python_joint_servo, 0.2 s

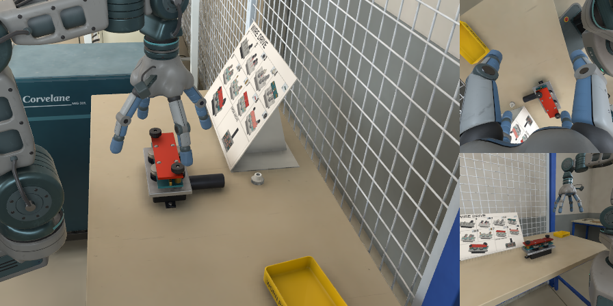R joints 66 -59 -14 104 -16 90 -81, 384 -160 275, 0 0 -100, 0 100 0, 160, tips 0 -93 158, 93 0 158, 0 93 158, -93 0 158. Torso joints 577. Base. Camera 24 -908 773, 48 69 -54, 84 -54 6
arm.servo_j([1.148, -1.034, -0.245, 1.820, -0.274, 1.567, -1.411])
arm.gripper.move(0.160)
arm.move_thumb(0.000, -0.093, 0.158)
arm.move_index(0.093, 0.000, 0.158)
arm.move_middle(0.000, 0.093, 0.158)
arm.move_ring(-0.093, 0.000, 0.158)
torso.move(0.577)
base.move(0.000, 0.000, 0.000)

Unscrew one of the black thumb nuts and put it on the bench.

arm.servo_j([1.046, -1.000, -0.287, 1.873, -0.114, 1.556, -1.459])
arm.gripper.move(0.145)
arm.move_thumb(0.000, -0.081, 0.158)
arm.move_index(0.081, 0.000, 0.158)
arm.move_middle(0.000, 0.081, 0.158)
arm.move_ring(-0.081, 0.000, 0.158)
